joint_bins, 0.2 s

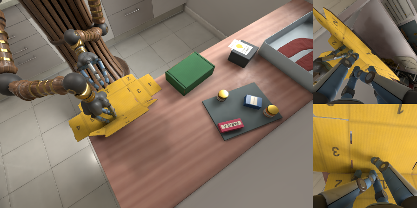R joints 26 58 -68 87 56 -102 -1, 751 -73 811, 6 6 -100, 63 77 9, 0, tips 0 27 161, 32 6 189, -1 35 190, -31 3 190. L joints 16 -10 -59 133 -41 -79 29, 554 -15 830, 82 2 -57, -57 -2 -82, 0, tips 0 -27 161, 32 -5 190, -1 -35 190, -32 -3 189. Torso joints 239. Base. Camera 1218 7 1575, -42 19 -89, 54 84 -8

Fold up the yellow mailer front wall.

128 127 127 126 127 130 127 0 128 126 129 128 128 128 128 128 128 128 128 128 123 116 132 132 122 133 126 0 128 127 127 128 128 128 128 127 129 128 128 128 128 128 128 128
